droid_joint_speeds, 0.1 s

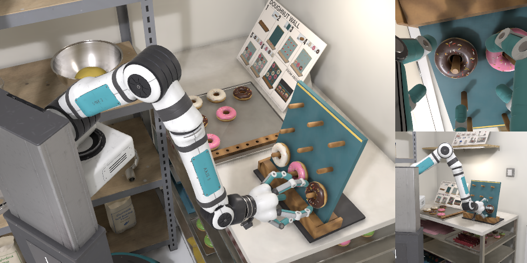R joints 86 46 117 -60 -65 -11, 293 -563 133, 82 -51 -27, 44 25 86, 99, tips 0 -57 146, 55 -18 147, 34 47 147, -34 46 147, -55 -18 147. Torso joints 734. Base. Camera -563 -835 1146, 62 43 -66, 54 -84 -3

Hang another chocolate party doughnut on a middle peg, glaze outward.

[-0.41, -0.61, 0.70, 0.45, 0.68, 0.01, 0.37, 0.000, 0.000, 0.000, 0.000, 0.000, 0.000, 0.000, 0.000, 0.000, 0.000, 0.000, 0.000, 0.000, 0.000, 0.000, 0.000, 0.000, 0.000, 0.00]
